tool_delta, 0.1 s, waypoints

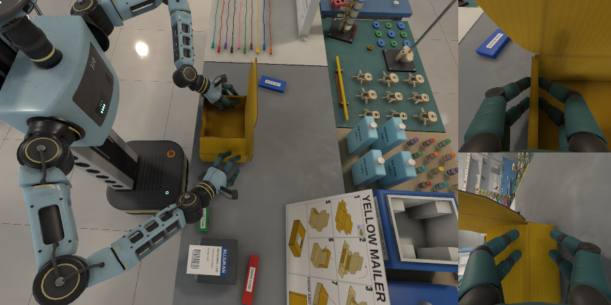R 6 747 282, 54 40 74, -3 89 -46, 46, tips 19 -31 131, 19 31 131, -19 31 131, -19 -30 131. L 12 782 558, 77 64 -1, -1 0 -100, 4, tips 19 10 131, 19 -10 131, -19 -10 130, -19 10 130. Base. Camera 825, -1 92 40, 100 1 0

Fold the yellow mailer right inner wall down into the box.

R488488520491500495499i500500500m500500500r500498500 L500501500500500500496t500488495i500520490m500519491r500483491 B500500500
